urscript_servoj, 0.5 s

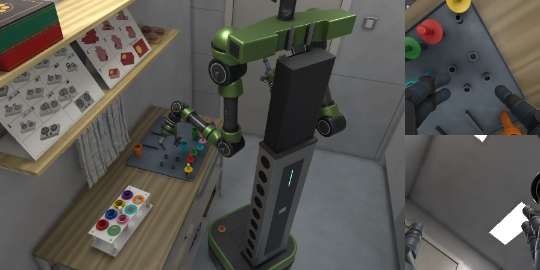R joints -1 -44 132 2 40 -2, 303 -222 1352, 19 -1 98, -98 1 19, 126, tips 0 -75 146, 12 74 147, -12 74 147. L joints 16 -13 115 -39 -91 -107, 362 373 926, 0 0 -100, -6 100 0, 58, tips 0 39 145, 12 -37 146, -12 -37 146. Torso joints 747. Base. Camera -906 925 2122, 67 -40 -63, -51 -86 1
servoj([-0.0089, -0.7611, 2.3109, 0.0274, 0.6984, -0.0273]) # right
rq_move(0) # right
set_thumb([0.000, -0.075, 0.146]) # right
set_index([0.012, 0.074, 0.147]) # right
set_middle([-0.012, 0.074, 0.147]) # right
servoj([0.2771, -0.2253, 2.0074, -0.6781, -1.5892, -1.8716]) # left
rq_move(137) # left
set_thumb([0.000, 0.039, 0.145]) # left
set_index([0.012, -0.037, 0.146]) # left
set_middle([-0.012, -0.037, 0.146]) # left
set_torso([0.747])
set_base([0.000, 0.000, 0.0000])

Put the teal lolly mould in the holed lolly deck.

servoj([-0.0727, -0.1023, 1.8524, -0.7010, -1.7916, -1.5773]) # left
rq_move(136) # left
set_middle([-0.012, -0.037, 0.147]) # left
set_base([0.000, 0.000, -0.0002])
